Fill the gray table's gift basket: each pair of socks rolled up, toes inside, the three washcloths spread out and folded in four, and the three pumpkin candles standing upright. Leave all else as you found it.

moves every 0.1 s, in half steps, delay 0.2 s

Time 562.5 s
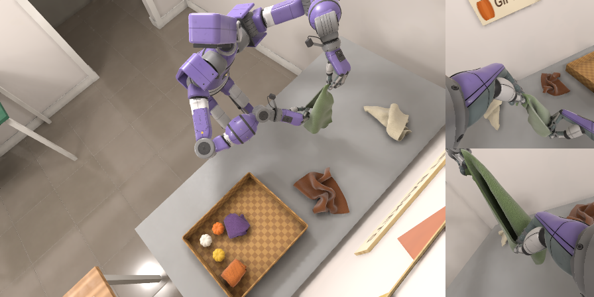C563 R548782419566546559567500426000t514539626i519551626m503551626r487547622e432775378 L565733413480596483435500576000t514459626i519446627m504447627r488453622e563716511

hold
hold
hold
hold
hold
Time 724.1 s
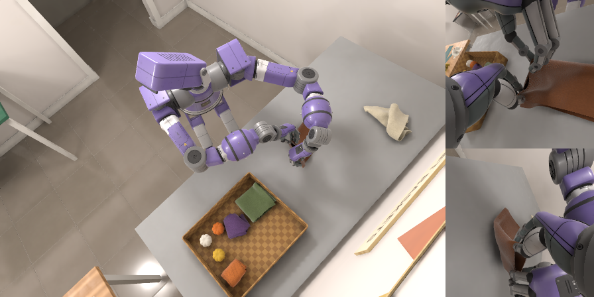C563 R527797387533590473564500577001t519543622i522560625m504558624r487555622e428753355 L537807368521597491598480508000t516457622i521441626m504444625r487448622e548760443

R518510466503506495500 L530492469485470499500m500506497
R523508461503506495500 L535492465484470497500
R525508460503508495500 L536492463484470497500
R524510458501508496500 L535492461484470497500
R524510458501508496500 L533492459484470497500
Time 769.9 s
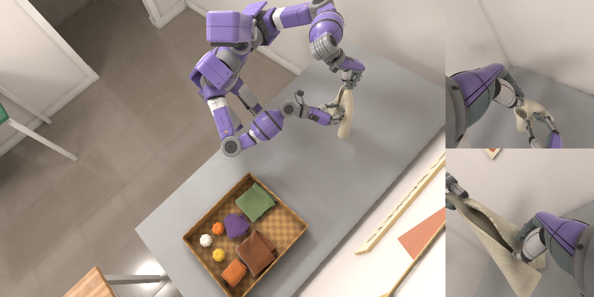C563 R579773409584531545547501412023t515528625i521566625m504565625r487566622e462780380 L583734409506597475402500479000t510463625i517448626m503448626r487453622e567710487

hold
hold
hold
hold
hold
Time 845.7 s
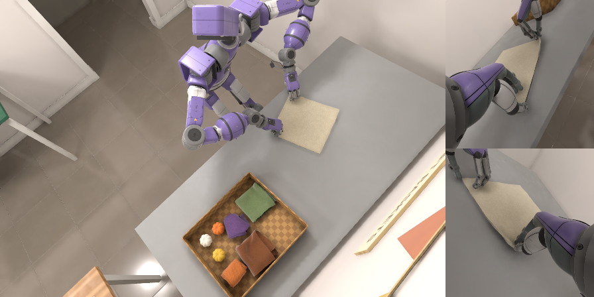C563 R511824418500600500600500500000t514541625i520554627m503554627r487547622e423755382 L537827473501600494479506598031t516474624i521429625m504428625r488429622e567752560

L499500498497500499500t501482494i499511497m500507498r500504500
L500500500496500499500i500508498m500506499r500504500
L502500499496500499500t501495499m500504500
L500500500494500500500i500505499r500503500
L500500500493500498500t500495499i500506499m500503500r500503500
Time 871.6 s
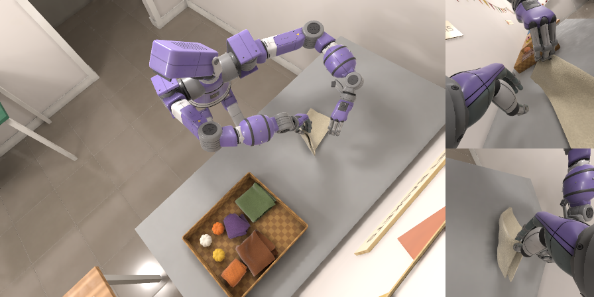C563 R543795398533591476547507588001t519543623i521559626m504557625r488552622e447736371 L577798399489594467550534580038t515479624i521427626m504427625r488426622e561747495

hold
hold
L499500496502504499500t500501500i500499500m500499500r500499500
L497500491503506497500t500503500i500497500m500497500r500497500
L494500483504512494500
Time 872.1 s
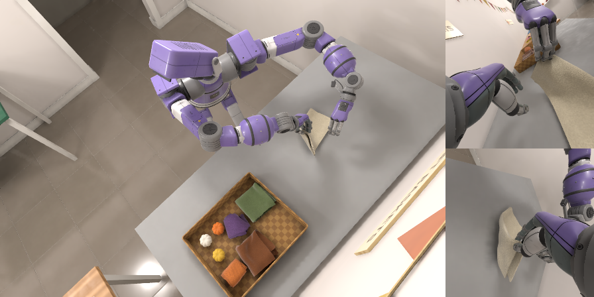C563 R543795398533591476547507588001t519543623i521559626m504557625r488552622e447736372 L577798399490594467550534580038t515479624i521427626m504427625r488426622e561747495

L492502477508518493500
L488502470511522490500
L486502465513526489500
L485500463513528489500
L485502463513528489500
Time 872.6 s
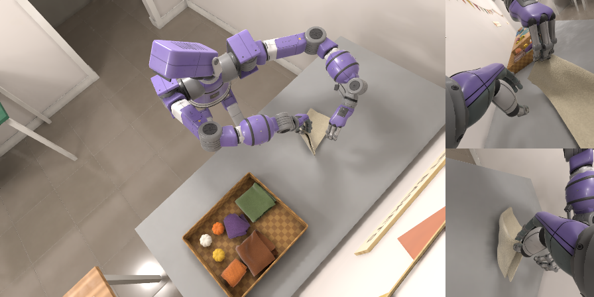C563 R543795398533591476547507588001t519543623i521559626m504557625r488552622e447736372 L575798394492596474563525574043t515482624i521424626m504424625r488423622e563749488

L485502463513526487500
L483502463511526488500
L483502463513528487500
L484502465513528487500
L482504466511528488500
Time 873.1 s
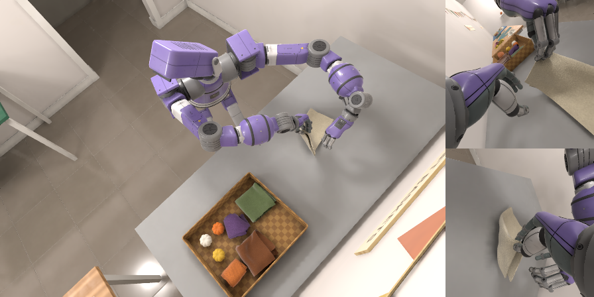C563 R543795398533591476547507588001t519543623i521559626m504557625r488552622e447736372 L571799385496599487581511557043t515482624i521424626m504424625r488423622e564750470

L481506468511528488500
L477508470511528488500e485490437
L475508470509528489500
L471510472506528487500
L470514474506528487500
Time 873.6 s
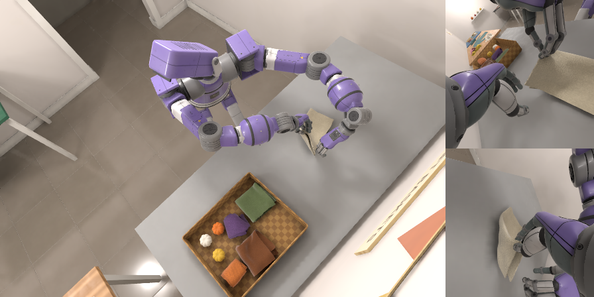C563 R543795398533591476547507588001t519543623i521559626m504557625r488552622e447736372 L566801377505600497594496535043t515482624i521424626m504424625r488423622e561749452

L470514474506528487500
L471512478506528487500
L473514484506524487500
L474518492505522490500
L478522503502516493500
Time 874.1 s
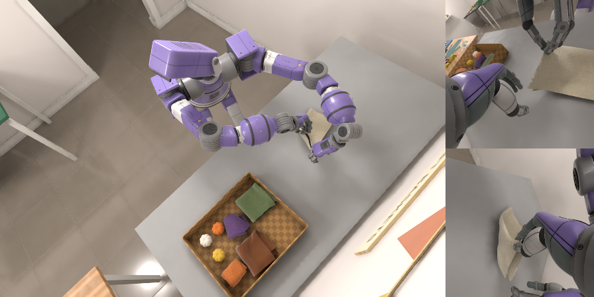C563 R543795398533591476547507588001t519543623i521559626m504557625r488552622e447736372 L559804371516599500598484510043t515482624i521424626m504424625r488423622e556749440

L481524513500512494500t500499500i500501500m500501500r500501500
L484522520501508496500
L485520524501506497500
L490518527e512498530
L493516528
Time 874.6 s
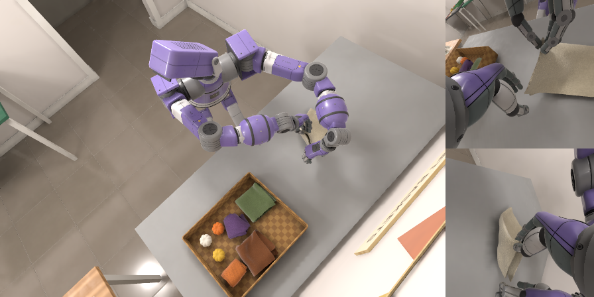C563 R543795398533591476547507588001t519543623i521559626m504557625r488552622e447736372 L554809373522598499598478497042t515481624i521424626m504425625r488424622e556750439

L496510525500500500500
L495510523
L497506516
L497504509
hold
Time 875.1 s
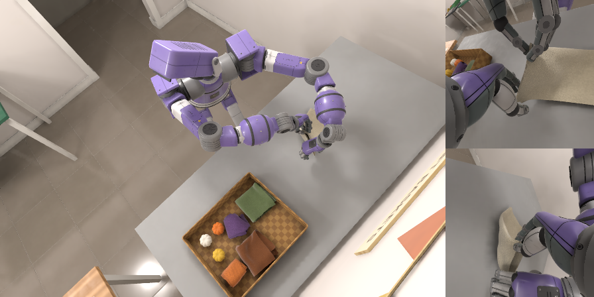C563 R543795398533591476547506588001t519543623i521559626m504557625r488552622e447736371 L552813379523597499597477497042t515481624i521425626m504425625r488424622e559751446

hold
L500500500
hold
L501500502t500498500i500503500m500503500r500503500
L499500504t500495499i500504499m500502499
L499502509t500498500i500503500m500502500
L499502509t500498500i500502500m500501500r500503500
L501502508t500492499i500505499m500503500r500505500
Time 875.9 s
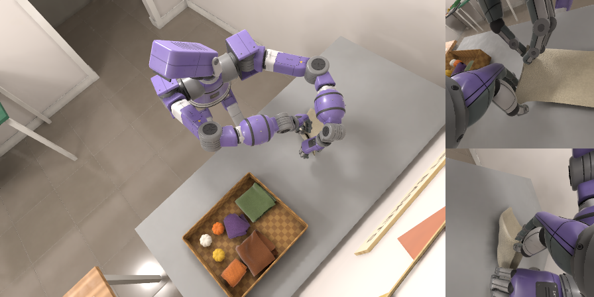C563 R543795398533591476547507588001t519543623i521559626m504557625r488552622e447736371 L552813381522597499597478497036t515478624i521428625m504427625r488427622e560751448

L500500506t500497500i500504500m500504500
L500500506t500501500i500501500m500501500
Lt500493499i500504500m500503500
Lt500500501i500501500m500502500
Lt500498500i500502500r500503500
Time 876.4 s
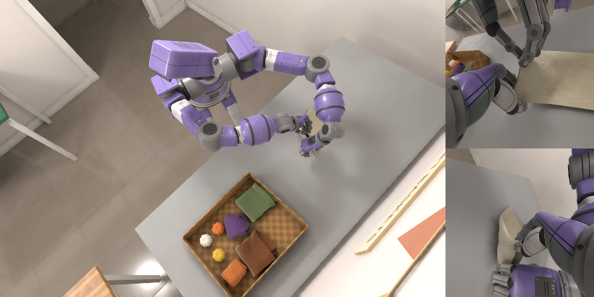C563 R543795398533591476547507588001t519543623i521559626m504557625r488552622e447736371 L552813382522597499597478497029t515475624i521432625m504430625r488432622e560751450

Lt501491498i500506499m500504499
Lt500501500i500499500m500501500
Lt500493498i500504499m500502499
Lt499503502i500500501m500501501r500503500
Lt500501500i499500500m500500501r500504500
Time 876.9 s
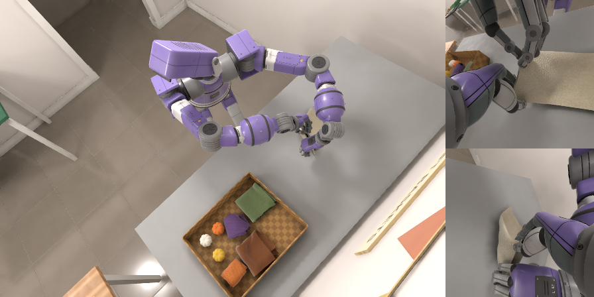C563 R543795398533591476547507588001t519543623i521559626m504557625r488552622e447736371 L552813382522597499597478497019t516469623i521436625m504434625r488435622e560751450

Lt501491498i500505499m500503500r500504500
Lt502479493i500512496m500507497r500504500
Lt502478492i500512496m500508497
Lt499506502i500497501m500499501r500499500
Lt500499500i499502500m500500501r500501500
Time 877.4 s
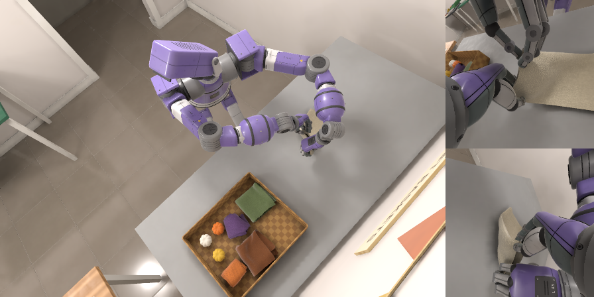C563 R543795398533591476547507588001t519543623i521559626m504557625r488552622e447736371 L552813382522597499597478497005t516460622i521441624m504439624r488440622e560751450

Lt501491497i499507498m500503499r500502500
Lt501488496i500508498r500503500
Lt501485494i500509497m500505498r500502500
Lt502484494i500511497m500505499
Lt502483493i499511496r500501500
Lt502482492i499512495m500505498r500502500
Lt502481492i499513495m500506498
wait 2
Lt502481492m501506498r500501500
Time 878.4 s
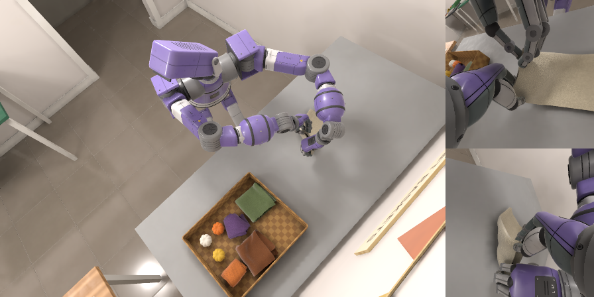C563 R543795398533591476547507588001t519543623i521559626m504557625r488552622e447736371 L552813382522597499597478497003t516459622i521441625m503442624r488445622e560751450

Li499514495
hold
Lt502480491r500501500
hold
Li500514495
hold
Lm500506497
hold
Lt502479491
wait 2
L499500498497496499500m501507498r500501500
R497502499e494510496 L501498497496492499500i499515495
R494504496501500497500e488518489 L503496497494486502500
R492506494501502497500e490518489 L503494495492480503500t502478491i499515494m500507497
R491506492503502497500e487520487 L504492494490474501500i499515494r500501500
